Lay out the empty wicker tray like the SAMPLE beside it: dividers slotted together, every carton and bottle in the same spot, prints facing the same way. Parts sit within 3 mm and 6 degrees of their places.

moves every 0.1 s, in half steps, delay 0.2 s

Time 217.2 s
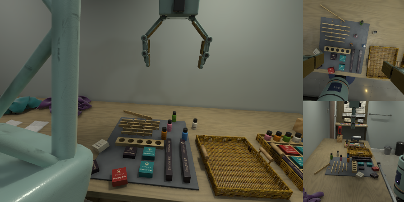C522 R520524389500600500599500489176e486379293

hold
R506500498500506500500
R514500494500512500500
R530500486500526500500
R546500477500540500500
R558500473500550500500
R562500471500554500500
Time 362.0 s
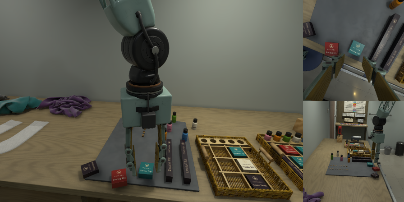C522 R491590339502600500598498519061e436401313

R448504503
R474502502
hold
hold
hold
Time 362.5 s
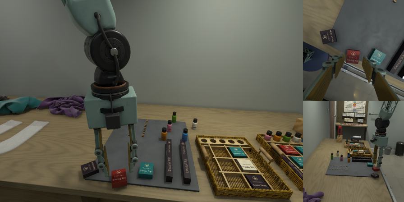C522 R475590339501600500597499523061e431399314

R500514502500498502500
R498528504
R500536504
R500530500
R500520500
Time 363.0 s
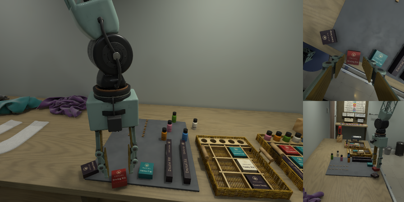C522 R475594340499600500597501523061e435402317

R500510500
R500502500
R500502500
hold
R500500500500500500479
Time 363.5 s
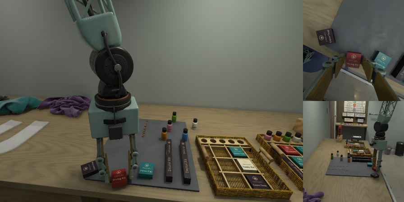C522 R475598340499600500597500523061e437404318

hold
hold
hold
hold
hold
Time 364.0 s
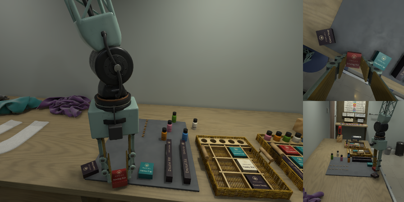C522 R475598340499600500597501523045e437404318

R500500500500500500493
R500500500500500500504
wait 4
R500488500
R504472502
R520448506500502500500
R540434511498504500500
R562434519498506500500
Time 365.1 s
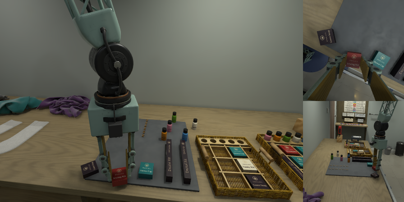C522 R476594340500600501597500523045e433401315

R580446525500506500500
R592468529500508500500
R598484531500508500500
R602498532500508498500
R602500532500508496500
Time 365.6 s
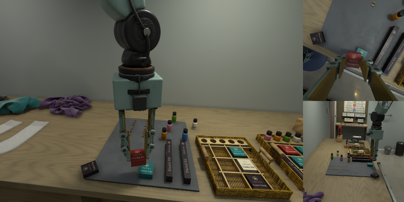C522 R497580347498600500599502517045e435401314

R602502532502510496500
R600504531502510496500
R602504530502508496500
R602502532502508496500
R600502531502508496500
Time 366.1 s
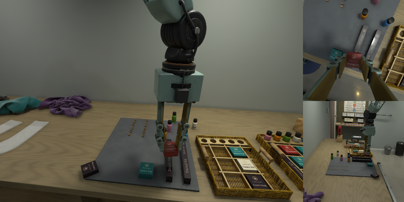C522 R524580356498600500600502509045e450413319

R600504531502510494500
R602504532502510494500
R600504533500508496500
R600512531500508496500
R596524531502508494500
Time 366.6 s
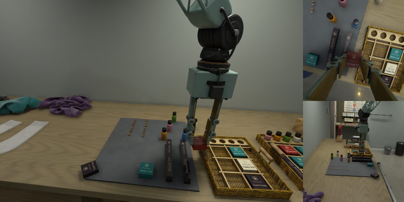C522 R548580363498600500600502501045e465428323

R586544527502508494500
R568556521502506494500
R542554513
R520536506
R506518502
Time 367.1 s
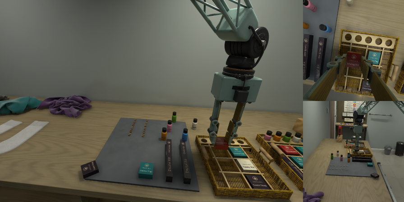C522 R571590370498600499600502495045e479447328

hold
hold
hold
hold
R500508500
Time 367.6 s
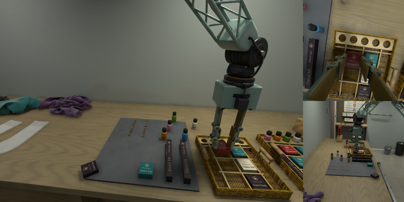C522 R571592371500600500600500495045e479447328

R498516500
R498522500
R500520500
R502514500502502500500
R500510500
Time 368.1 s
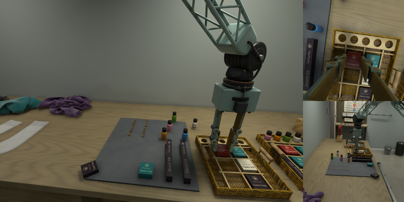C522 R571596371500600500600500495045e480448329

R500504500500500500500
R500502500500500500510
R500500500500500500507
hold
hold
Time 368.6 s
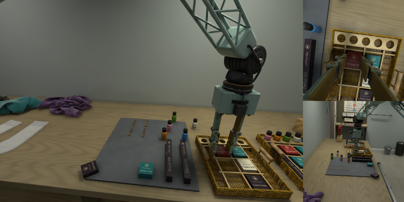C522 R571597370500600500600500494046e481449329

hold
hold
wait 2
R500484500
R496466498500500500509
R482442494
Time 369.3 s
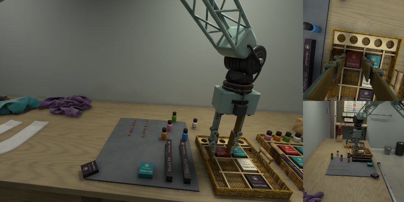C522 R571596371500600500600500494052e481449329

R464432489
R434446481500502500500
R412472473498504502500
R398492468
R394496468498502504500
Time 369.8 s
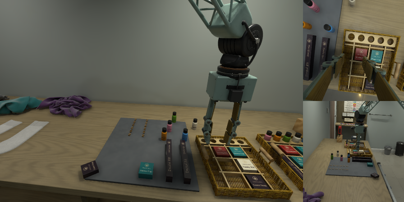C522 R558584367501600501600499493061e469432325

R394500468500504504500
R394500468
R394502468498504504500
R394506470
R396516468
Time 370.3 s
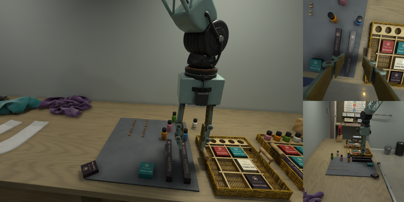C522 R530583358502600501599498490061e453416320

R398522468498504506500
R400526469
R406526471
R428520477498502504500
R452512485
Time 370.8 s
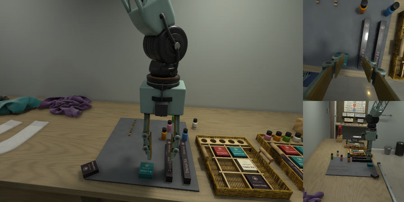C522 R501589348502600501599499488061e443407317

R476506492
hold
hold
hold
R500512504500498502500
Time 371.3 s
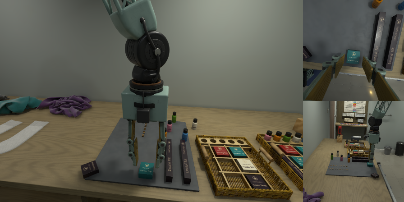C522 R497591347501600500599500487061e441406317

R500526506500496502500
R500534504
R500530500500498500500
R500522500
R500512500
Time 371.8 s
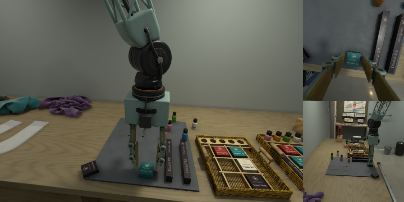C522 R497597348499600500599501489061e446410320

hold
hold
hold
R500500500500500500479
hold
hold
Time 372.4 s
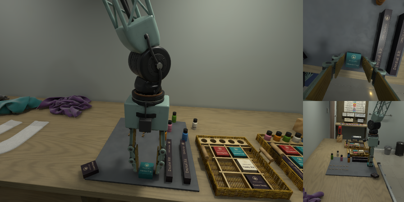C522 R497598348499600500599501489060e446411320

hold
hold
hold
R500500500500500500493
R500500500500500500504
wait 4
R502488500
R506470500
R524444502
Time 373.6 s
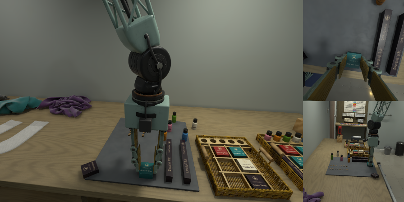C522 R497598348499600500599501489045e446410320

R548428503
R574432505498498502500
R592448509
R606472508500498500500
R612488508500498498500
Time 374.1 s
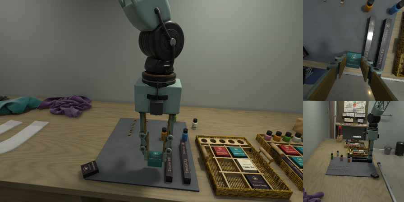C522 R509583349499600500600501490045e444407315

R614500508500496496500
R612502508
R612502508502498494500
R614504510502498494500
R614510508
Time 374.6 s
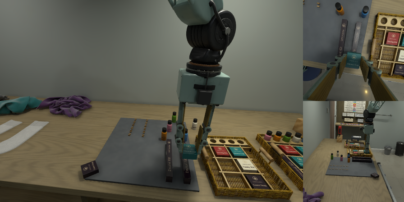C522 R538580351497600499600503492045e459419316

R610520508502498496500
R598540509
R580558507502498494500
R550556503
R524540502
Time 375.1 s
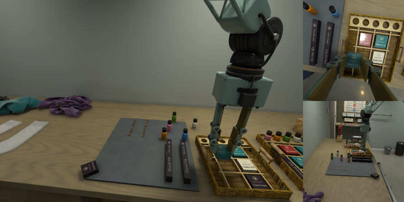C522 R567587353497600500600503494045e477438318

R508518502
hold
R498500500
hold
R500502500
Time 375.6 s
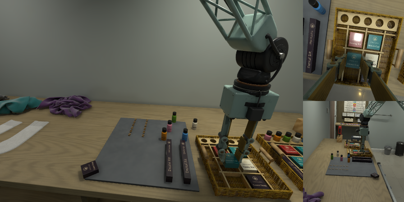C522 R570592354500600501600500494045e479441319

hold
R500506500
R500514500498498500500
R500520500
R500520500
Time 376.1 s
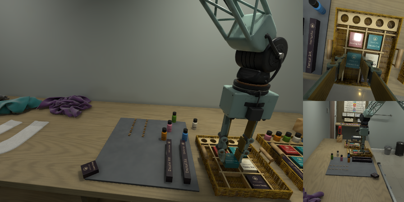C522 R570593354500600500600500495045e480442319

R500516498
R500512500
R502508500
hold
R500502500500500500510
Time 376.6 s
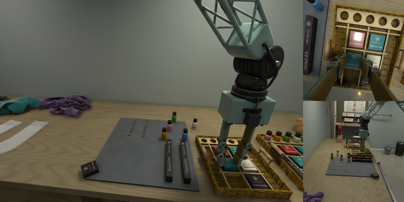C522 R570597354500600500600500495045e481444320

R500500500500500500507
hold
R500500500
hold
hold
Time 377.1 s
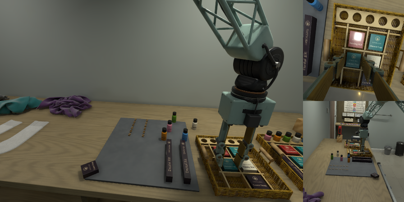C522 R570598354500600500600500495052e481444320

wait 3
R500484500
R498466500500502500509
R482442498500504500500
R462432499500508500500
R432446497500516500500
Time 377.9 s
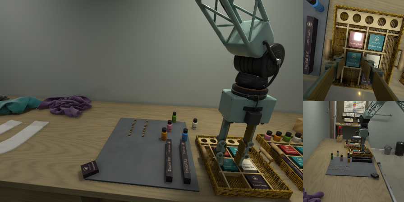C522 R569591354500600500600500494055e478440319

R408472497500520502500
R396492498500522502500
R392496498500524504500
R390500498500526504500
R390500496498526504500
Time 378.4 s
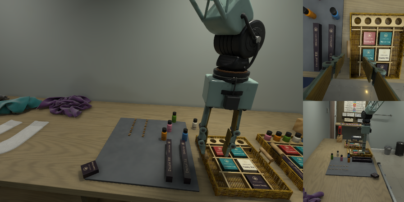C522 R549583353502600501598498478061e462422317

R390498496498524504500
R390500496500524506500
R390500496500524506500
R390500498500524506500
R390502498498524506500
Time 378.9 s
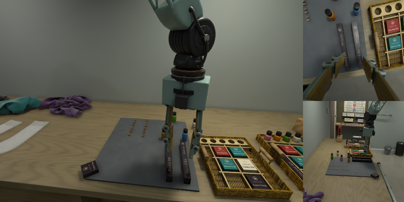C522 R520583351502600501590499456061e446409317

R392504496498524504500
R392508498500524504500
R392512496500524504500
R394518496500524506500
R394520498500524506500
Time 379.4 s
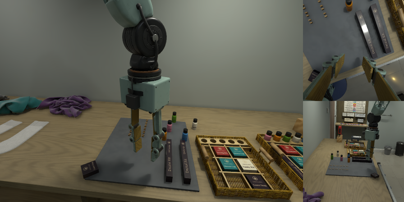C522 R490584351502600501577499437061e432400317

R394522496500524506500
R394522496500522504500
R396518496500522504500
R402514497500522504500
R426512497500518504500
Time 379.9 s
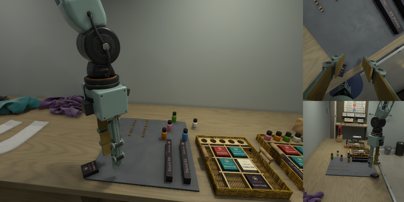C522 R462590349502600501562499421061e421397321

R452508499500510506500
R478504498500504506500
hold
hold
R502500502
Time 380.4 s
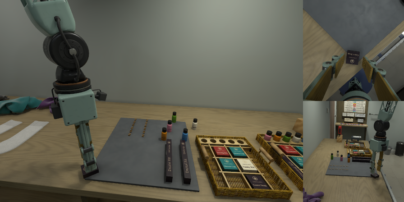C522 R447592348501600500552500415061e417396323

hold
hold
hold
R498500500
hold
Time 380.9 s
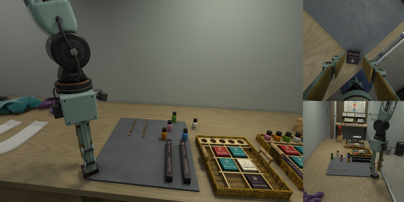C522 R448592349500600500552500415061e418396323

hold
hold
R502512502
R502524504
R502530504
R500526502
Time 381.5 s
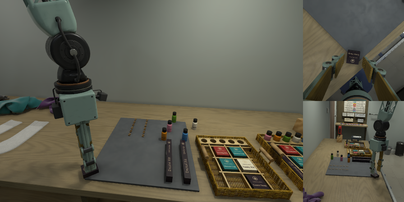C522 R448593349500600500552500415061e420397325

R500518500
R500510500
hold
hold
hold
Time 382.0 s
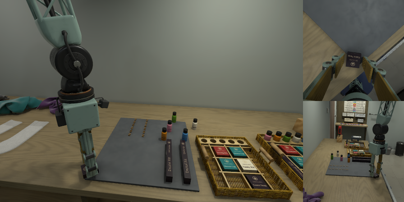C522 R448598349500600500552500415061e423400328

R500500500500500500479
hold
hold
hold
hold
hold
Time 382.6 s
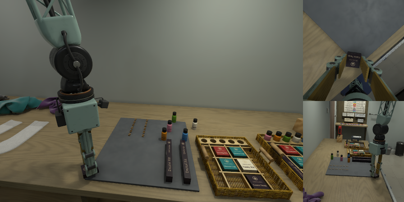C522 R448598349500600500552500415046e423400328

R500500500500500500492
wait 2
R502486500
R506470500500504500500
R526452498500516500500
R554446495500528500500
R584456489498540500500
R604478488498550500500
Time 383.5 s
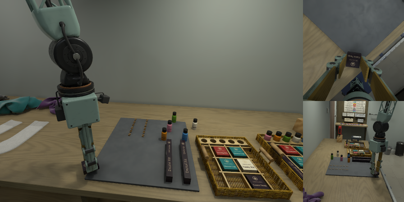C522 R453589349500600501543501410046e419395321

R614496488498556500500
R614500486498558498500
R614502486498558496500
R614502486498558494500
R616502486498558494500
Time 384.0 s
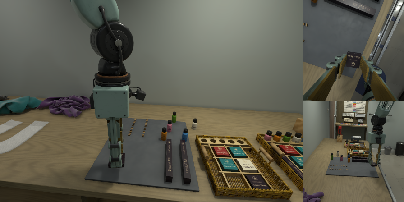C522 R479586346497600501499500400046e432400316

R616502486498558494500
R614502488498558496500
R614502488498556494500
R614502486500556494500
R614502486500558494500
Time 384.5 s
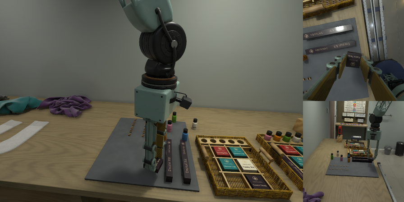C522 R509586343498600500448499415046e447409313

R614502486500558496500
R614504488500556496500
R614504488498556496500
R614502488498558494500
R614502486500558494500
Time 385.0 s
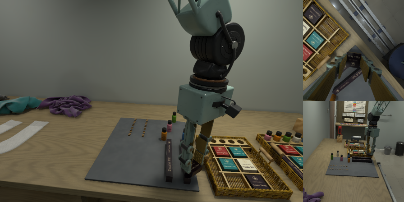C522 R539586340498600500412498453046e463421311

R610504486500554494500
R594514491500546494500
R570522493500536494500
R540528495500520494500
R516530498
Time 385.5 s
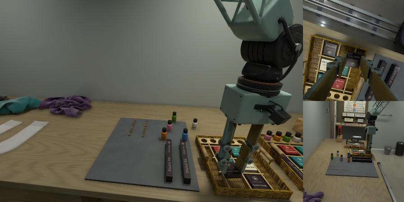C522 R566588337498600500400498499046e477435309

R504520500500502496500
R500508500
hold
hold
R498510500
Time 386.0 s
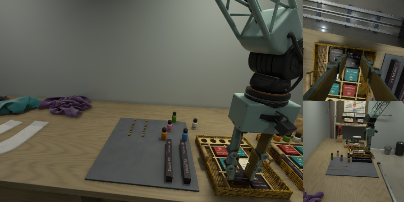C522 R570592337500600500400500506046e479437309

R498518498
R498522498
R500518498
R500514500
R500508500
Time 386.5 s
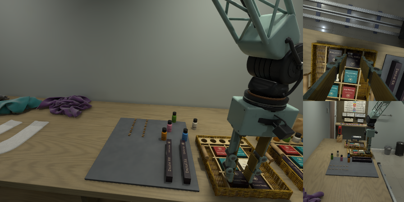C522 R569596336500600500400500506046e480439309

R500504500
R500502500500500500510
R500502500500500500506
hold
hold
